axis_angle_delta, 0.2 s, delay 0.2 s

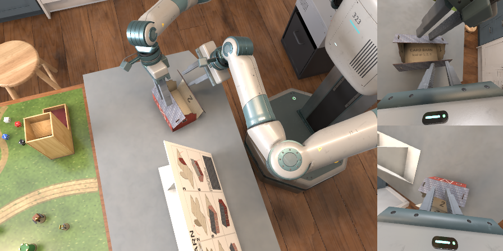R 686 -188 950, -3 40 -92, 8 -91 -40, 33. L 579 -225 957, 43 -35 -83, 6 -91 42, 34. Base. Camera 819 293 1937, -15 -34 -93, -90 43 -1

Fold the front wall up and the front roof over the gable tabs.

right position: -0.1 -0.1 -0.5; rotation: 0.05 0.98 -0.18 0.1; gripper: 3.4
left position: -5.6 -0.5 -3.8; rotation: 0.98 0.18 0.04 2.0
base: 0.0 0.0 0.0
